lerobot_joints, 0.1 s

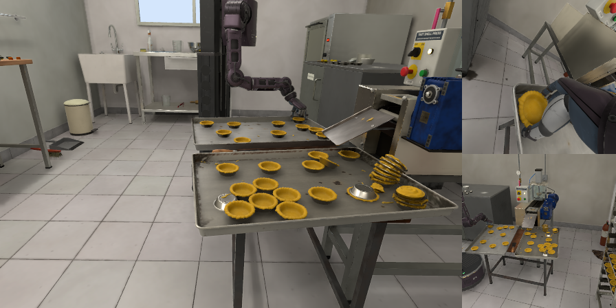R joints -1 12 -26 96 -16 -63 47, 423 -110 21, 0 0 -100, 97 -24 0, 42, tips 13 3 105, 13 76 105, 5 38 54, -9 35 48, -18 35 44. Torso joints 608. Base. Camera 561 -1525 359, -32 87 -37, 94 35 2
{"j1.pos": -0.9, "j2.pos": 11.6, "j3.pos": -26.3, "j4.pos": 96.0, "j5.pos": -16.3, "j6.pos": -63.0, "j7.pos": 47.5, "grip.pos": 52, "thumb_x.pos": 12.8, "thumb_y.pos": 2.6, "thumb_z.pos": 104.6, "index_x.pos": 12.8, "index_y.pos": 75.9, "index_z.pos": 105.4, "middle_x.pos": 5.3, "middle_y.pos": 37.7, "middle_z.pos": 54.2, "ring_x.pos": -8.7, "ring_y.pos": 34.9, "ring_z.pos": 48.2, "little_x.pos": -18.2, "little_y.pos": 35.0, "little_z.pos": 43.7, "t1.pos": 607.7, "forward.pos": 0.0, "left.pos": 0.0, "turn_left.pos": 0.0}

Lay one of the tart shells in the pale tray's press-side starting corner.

{"j1.pos": -0.9, "j2.pos": 11.7, "j3.pos": -26.2, "j4.pos": 96.0, "j5.pos": -16.2, "j6.pos": -62.9, "j7.pos": 47.4, "grip.pos": 33, "thumb_x.pos": 13.3, "thumb_y.pos": 4.1, "thumb_z.pos": 104.6, "index_x.pos": 12.8, "index_y.pos": 73.9, "index_z.pos": 105.4, "middle_x.pos": 5.4, "middle_y.pos": 37.8, "middle_z.pos": 54.2, "ring_x.pos": -8.9, "ring_y.pos": 35.0, "ring_z.pos": 48.1, "little_x.pos": -17.9, "little_y.pos": 35.0, "little_z.pos": 43.5, "t1.pos": 607.6, "forward.pos": 0.0, "left.pos": 0.0, "turn_left.pos": 0.0}
